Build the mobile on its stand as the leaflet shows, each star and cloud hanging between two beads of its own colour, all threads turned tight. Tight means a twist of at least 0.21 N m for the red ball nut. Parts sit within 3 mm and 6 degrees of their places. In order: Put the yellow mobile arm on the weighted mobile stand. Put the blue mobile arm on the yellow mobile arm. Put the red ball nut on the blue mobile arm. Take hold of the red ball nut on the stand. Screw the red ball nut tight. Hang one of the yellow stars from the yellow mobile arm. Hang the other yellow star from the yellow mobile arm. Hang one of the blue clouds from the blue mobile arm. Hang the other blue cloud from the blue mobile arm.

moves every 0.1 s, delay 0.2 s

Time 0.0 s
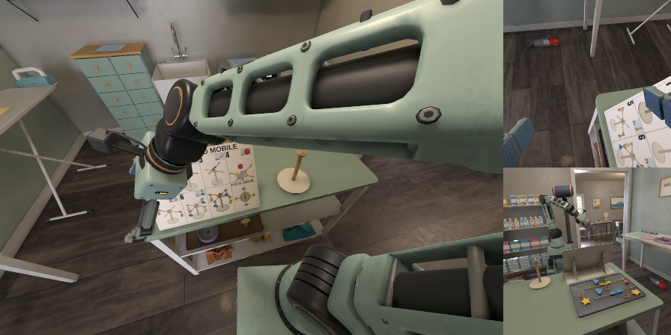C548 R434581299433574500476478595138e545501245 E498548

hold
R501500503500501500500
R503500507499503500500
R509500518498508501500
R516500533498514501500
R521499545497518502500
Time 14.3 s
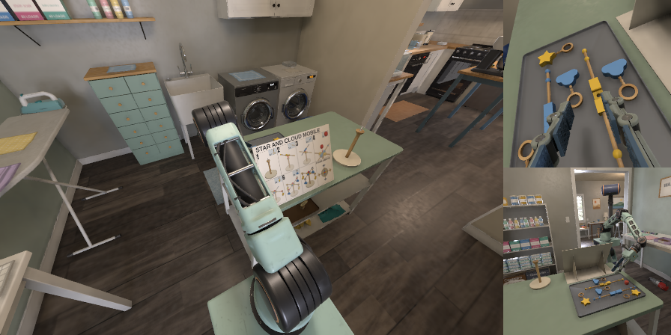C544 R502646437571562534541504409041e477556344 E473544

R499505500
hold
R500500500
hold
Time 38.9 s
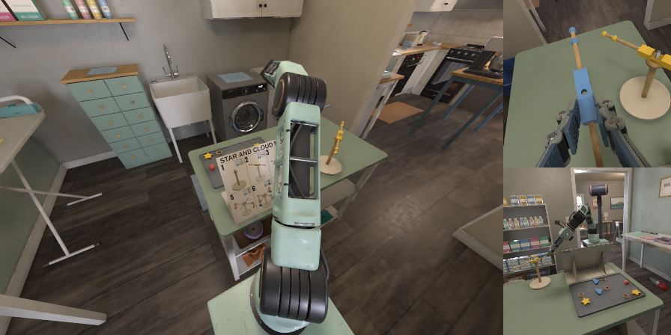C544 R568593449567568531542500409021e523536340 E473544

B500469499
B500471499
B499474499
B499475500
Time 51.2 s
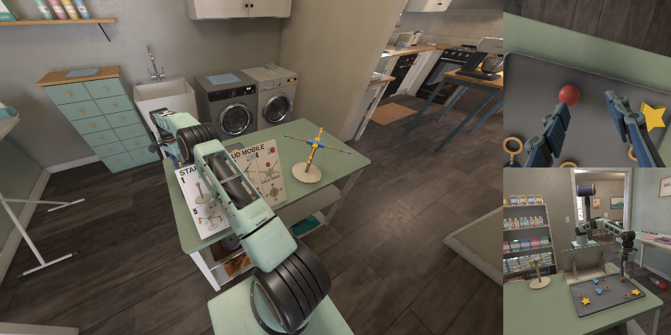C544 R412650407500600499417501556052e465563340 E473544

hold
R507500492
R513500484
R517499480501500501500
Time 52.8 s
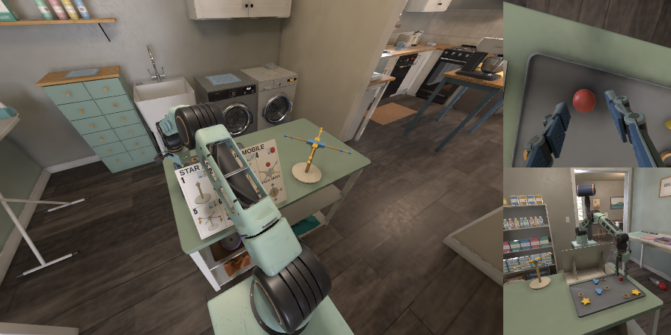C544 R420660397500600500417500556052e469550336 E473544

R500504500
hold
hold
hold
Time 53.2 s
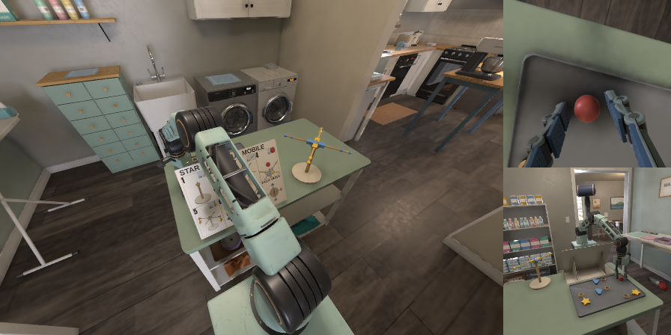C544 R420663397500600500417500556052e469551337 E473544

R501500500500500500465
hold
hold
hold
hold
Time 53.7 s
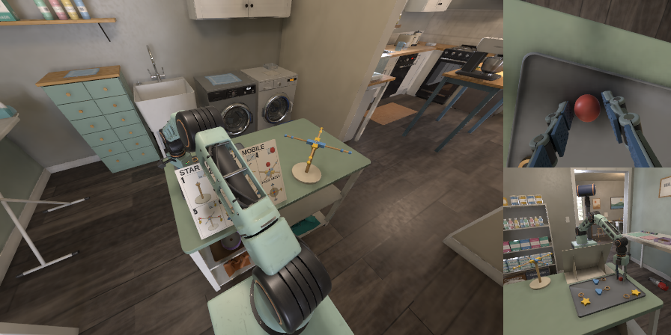C544 R420663397500600500417500556038e469551337 E473544

hold
R500499500
R500495500
R500488500
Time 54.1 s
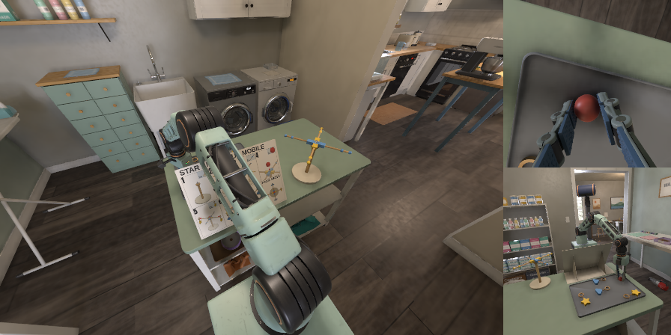C544 R420663397500600500417500556031e469551337 E473544

R504472500500498500500e510485497
R511455501500494500500
R528442504500485500500
R544439505499477500500
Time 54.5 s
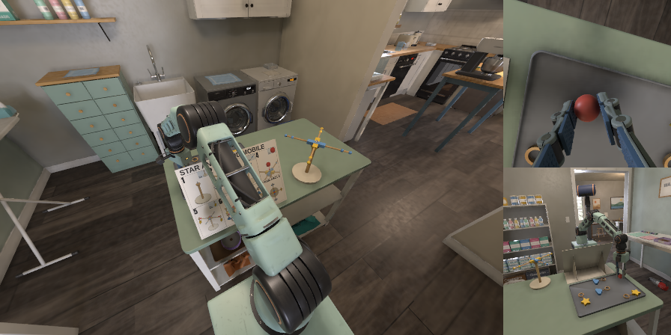C544 R423651397500600501415500553031e473544335 E473544

R556436507499471500500
R562436507499468499500
R563437507499466499500
R564437508500466499500
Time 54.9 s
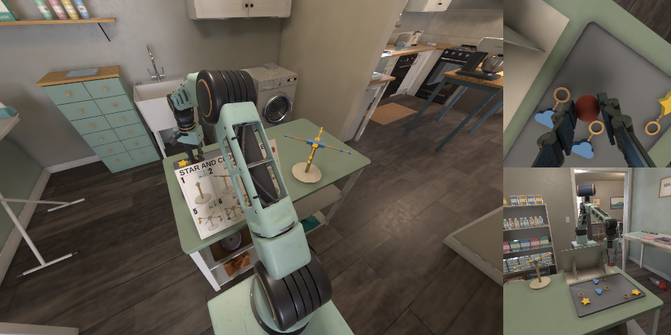C544 R444624399500600500401499516031e491527329 E473544

R564437508500466499500
R563438507499466499500
R563441508499467499500
R564446508500467499500
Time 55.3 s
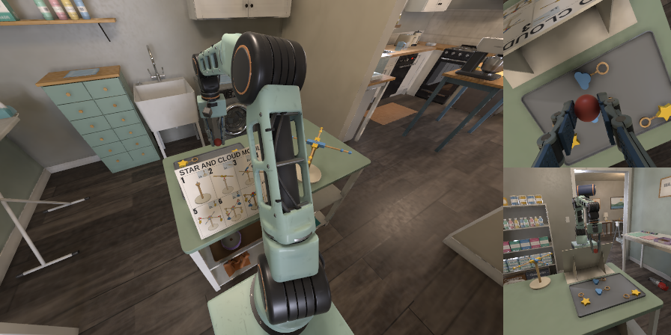C544 R472597401500600500406500465031e507517320 E473544

R565461508500466499500
R564477508500465499500
R565491509500466499500
R564497508500467499500e528503502
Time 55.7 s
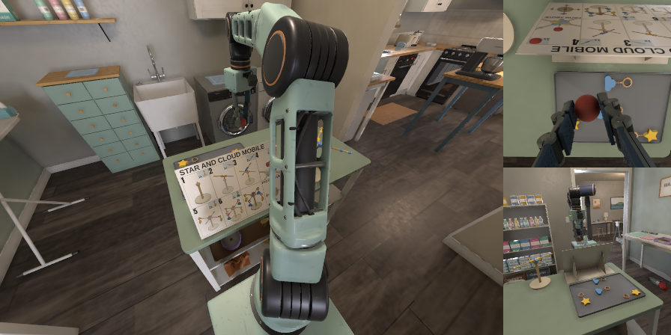C544 R499579403500600500435500424031e518514317 E473544

R564500507500466499500
R563500508500466499500
R564500508500466499500
R563501507501467500500
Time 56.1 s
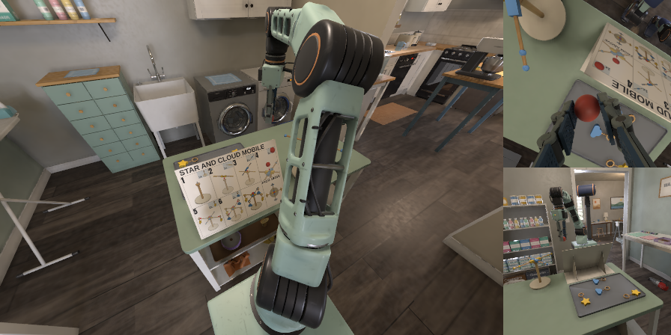C544 R523579405500600500474500403031e527516318 E473544

R563506507501466500500
R563513507501466499500
R560527508500468499500
R555540507500471499500
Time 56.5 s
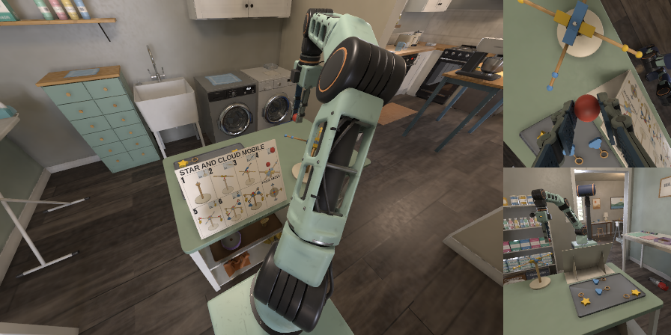C544 R554581407499600500530500405031e541522321 E473544

R541547505501478499500
R525543503501486499500
R510529501501493499500
R502516501
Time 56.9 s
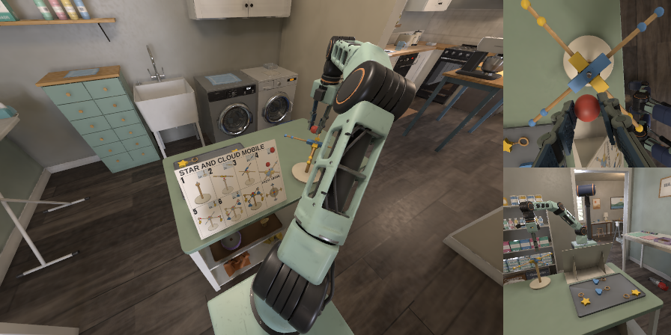C544 R573599409499600499560500420031e552530324 E473544

R500505500
R500501500
hold
hold
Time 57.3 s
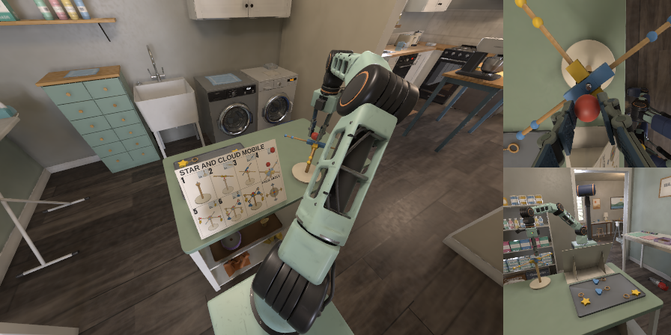C544 R574604409500600500561500421031e553530324 E473544

R505504501500493500500
R510508503500487500500
R511512503500488500500
R507512502500491500500
R503509501501495499500
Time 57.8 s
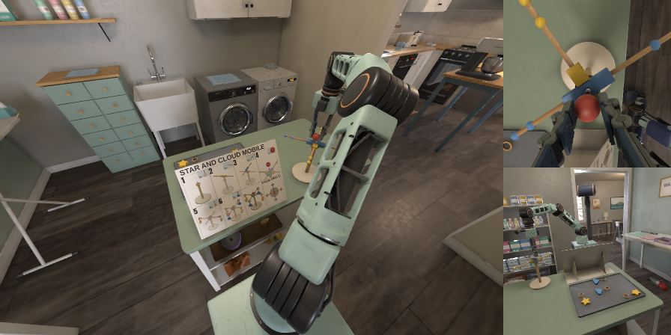C544 R576605409500600500569500427031e554532325 E473544

R502510501
hold
hold
hold
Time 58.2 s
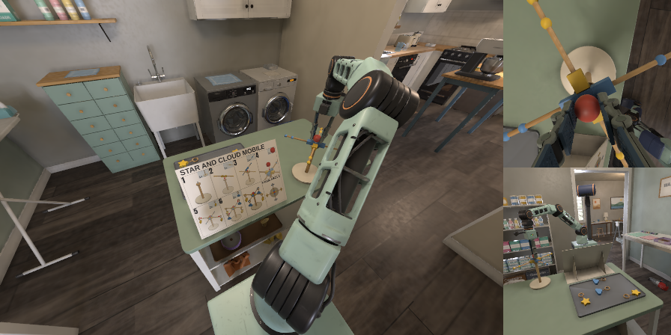C544 R577607410501600501575500434032e555533325 E473544

R502508501
Re505505501
hold
hold
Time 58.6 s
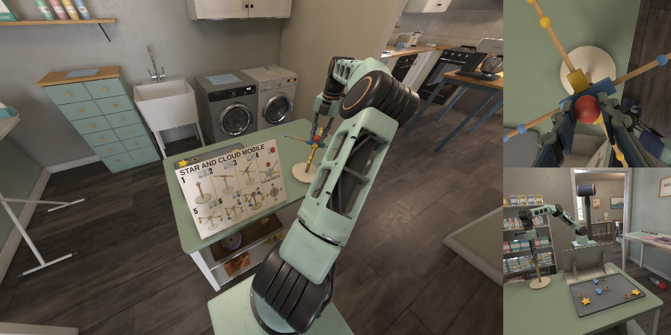C544 R577608410500600501575500434031e555533325 E473544

R501505500499512501500
R500502499499526501500
R500502499500541500500
R500502499500552500500
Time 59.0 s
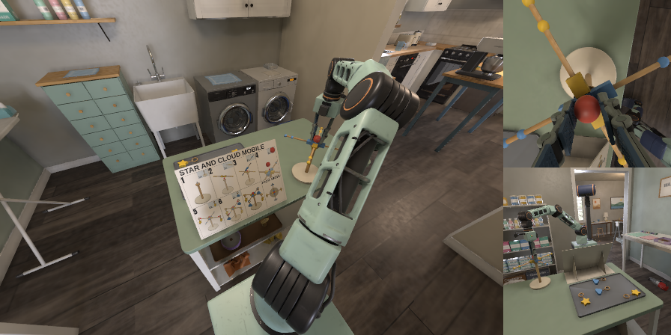C544 R578609410500600500570500429031e556533325 E473544

R500502499499557501500
R500502499499558501500
R500502499500558501500
R500502500500558501500
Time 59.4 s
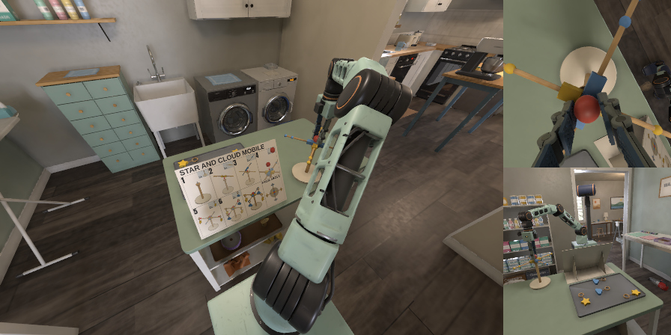C544 R578609410500600500507500400031e552532326 E473544

R500502500499558501500e493500504
R500502500499558501500
R500503500499559501500
R500503500499559501500
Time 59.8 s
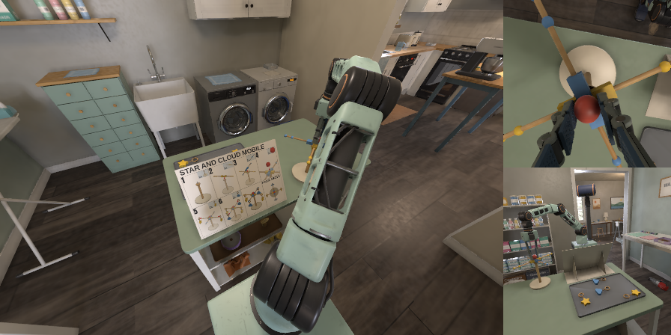C544 R578610410500600501422501437031e548531328 E473544

R500503500499558501500
R500503500499557501500
R500503500500558501500
R500503500500558501500
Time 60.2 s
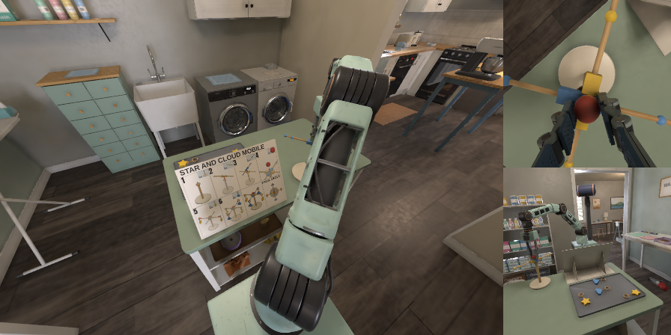C544 R578610410500600500402500519031e543531330 E473544

R500503500500558501500
R500503500500558501500
R500503500500559501500
R500503500500558501500
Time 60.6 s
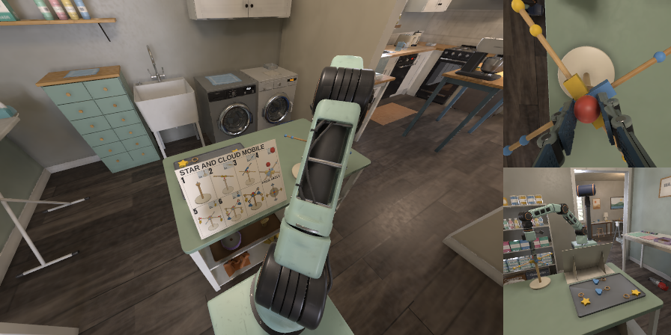C544 R578610410500600500450500587031e539530332 E473544

R500503500500558501500e495502504
R500504500500559501500
R500504500500559501500
R500504500499558500500
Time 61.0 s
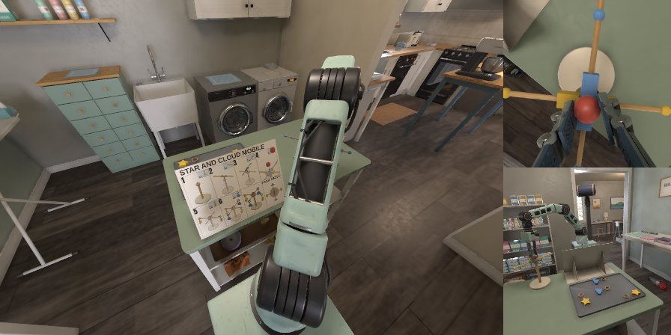C544 R578609410500600500533500594031e536531333 E473544

R500504500499558500500
R500504500499556501500
R500504500500546501500
R500504500500534500500
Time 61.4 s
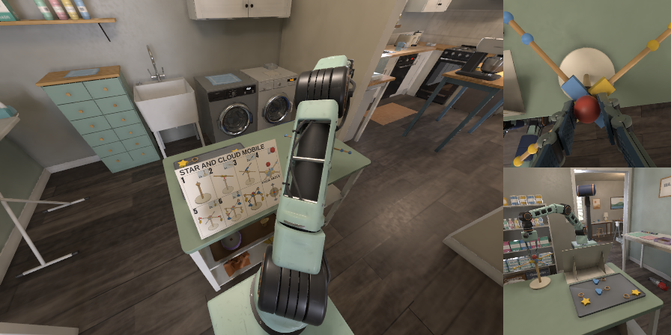C544 R578609410501600500589499546031e533532335 E473544

R500504500500519500500
R500504500499507500500
hold
hold
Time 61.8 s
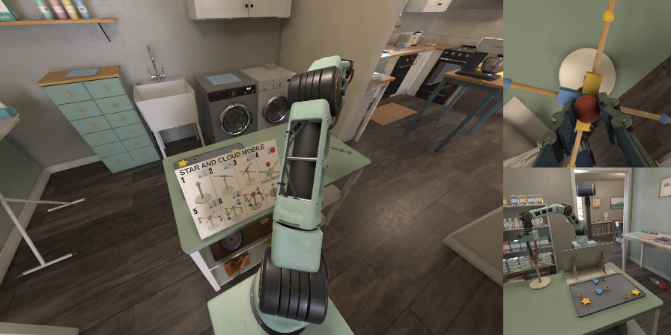C544 R578609410501600501600499497031e530532336 E473544

R500504500500500501511
hold
hold
hold
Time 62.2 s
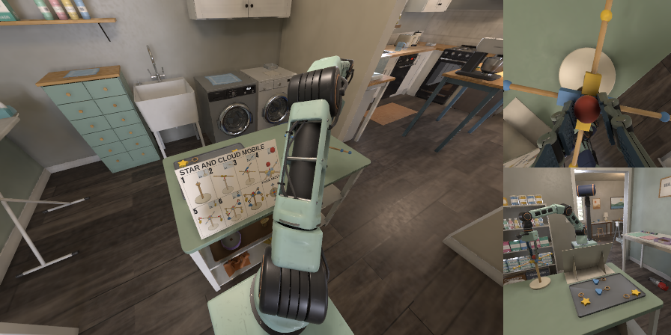C544 R578610410500600500600500496034e531533336 E473544

R500500501500498500500
R500500501500488499500
R500500500500476499500
R500500500500461500500
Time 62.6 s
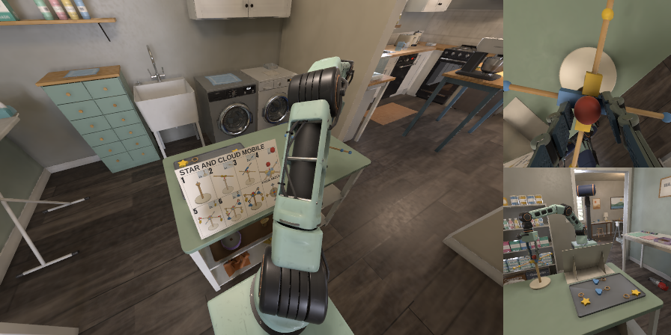C544 R578610410500600500600500499042e531533336 E473544

R501500500500449500500
R501499500500444500500
R500499500500442500500
R500500500500442500500
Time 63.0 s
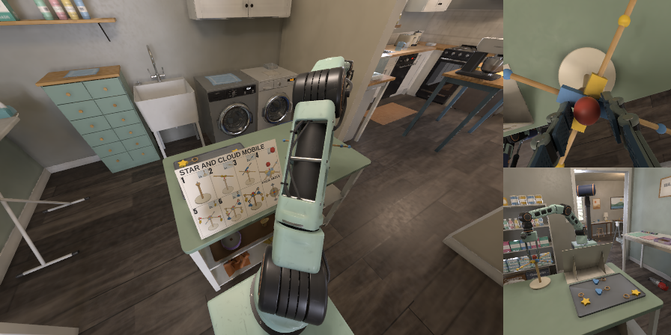C544 R578610410500600500581500558042e534532335 E473544

R500500500500443500500
R500499500500443500500
R500499499501443499500
R500500499501443500500
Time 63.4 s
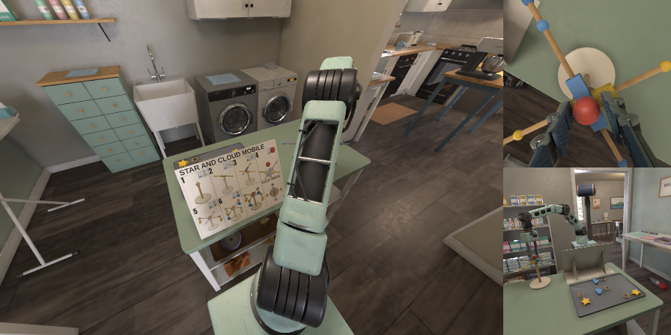C544 R578610410500600500518500598042e537531333 E473544

R500499500500443500500e513500495
R501500501500443499500
R500500500500442499500
R499499500500443500500
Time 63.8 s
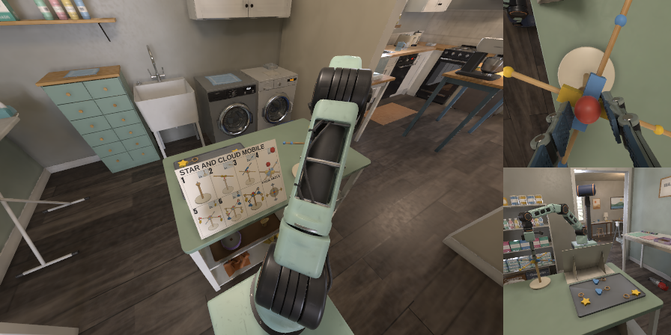C544 R578610410500600500438500578042e541531331 E473544

R500499500500444500500
R501500500500443500500
R500500500500443499500
R500499500500443499500
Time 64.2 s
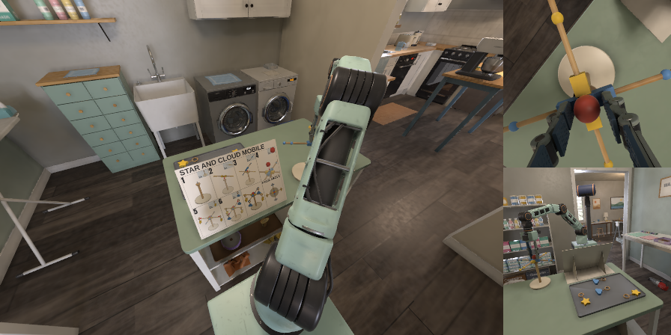C544 R578610410500600500400500493042e546531329 E473544

R500499499500442500500
R500500500500443500500
R500500500500442500500
R500500500500443500500
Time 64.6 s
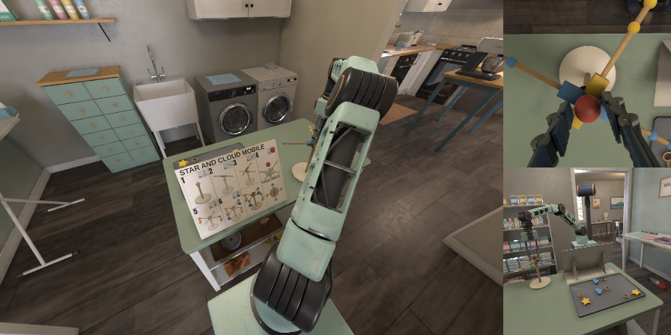C544 R578609410500600500432500427042e548531328 E473544

R500500500501443500500e512503495
R500500500501443499500
R500499500500446499500
R499499500500455500500
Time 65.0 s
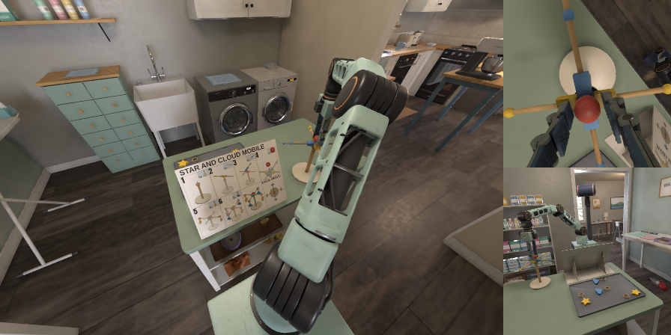C544 R578609410500600500523500403042e554533326 E473544

R500500500500468500500
R500500499500483500500
R500500500
hold
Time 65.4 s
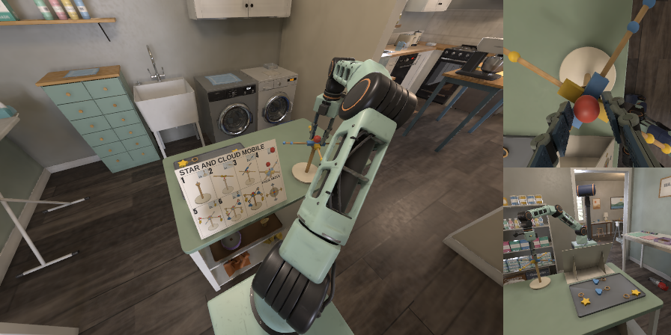C544 R578609410500600500571500429042e556534325 E473544

hold
R500500500500500500473
hold
hold
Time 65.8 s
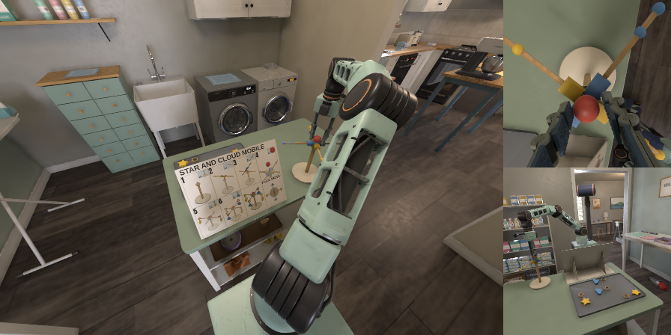C544 R578609410500600500574500433042e556534325 E473544

hold
R500500500500502500500
R500500500500512500500
R500500500500525500500
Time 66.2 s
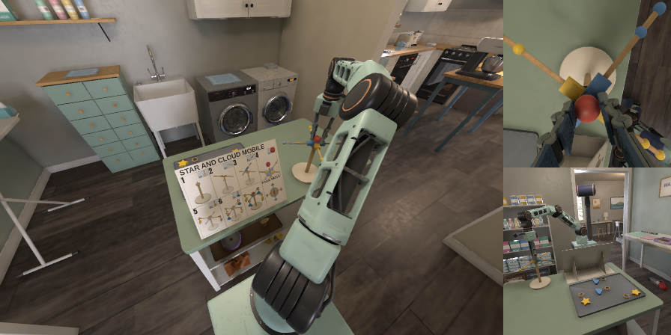C544 R578609410500600500574500433031e556534325 E473544

R500500500500539500500
R500500500500551500500
R500500500500557501500
R500500500500557501500
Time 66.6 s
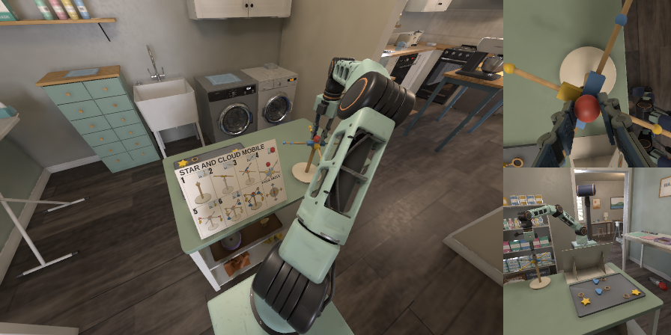C544 R578609410500600500538500407031e553533326 E473544

R500500500500557500500
R500500500500558500500e493497502
R500500500500557501500
R500500500500557501500
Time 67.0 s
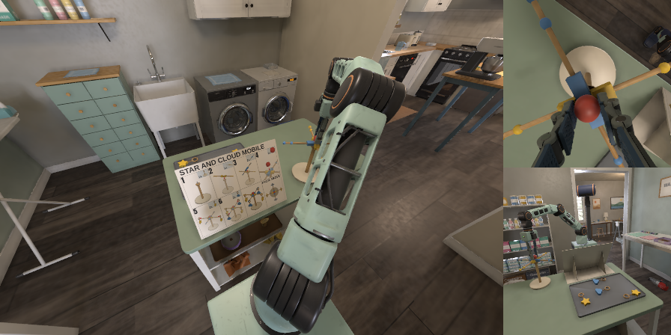C544 R578609410500600500455500411031e549531327 E473544

R500500500499557500500
R500501500499558501500
R500501500499558501500
R500501500500558501500
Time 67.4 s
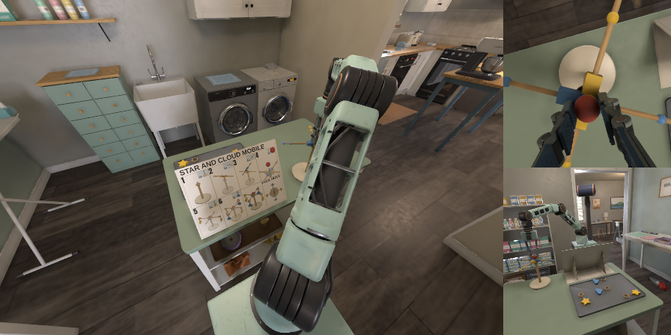C544 R578609410501600500403501476031e545531329 E473544

R500500500500557501500
R500500500500557501500
R500501500500557501500
R500501500500557501500
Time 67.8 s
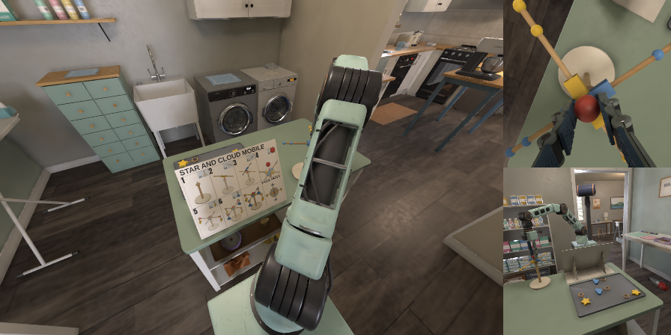C544 R578609410500600500413500550031e542530330 E473544

R500501500500558501500
R500501500500557501500
R500501500500557500500
R500501500500556500500e494501503
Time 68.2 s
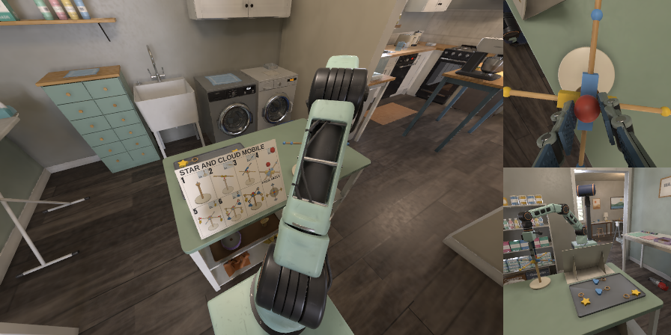C544 R578609410500600500492500600031e537531333 E473544

R500501500500558500500
R500501500500558501500
R500501500500557501500
R500501500500556500500
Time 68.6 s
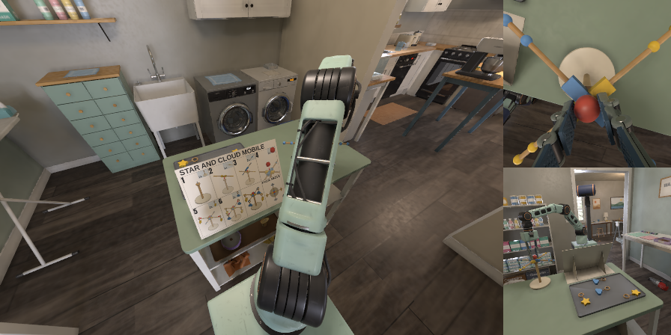C544 R578609410500600500562500579031e535531334 E473544

R500501500499546500500
R500501500499533500500
R500501500500518500500
hold
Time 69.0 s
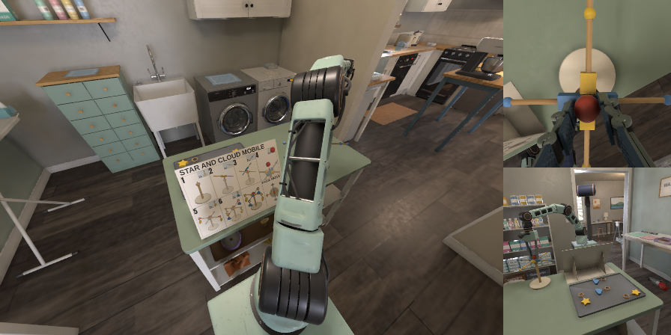C544 R578609410500600500600500506031e531532336 E473544

hold
R500501500499500500510
hold
hold
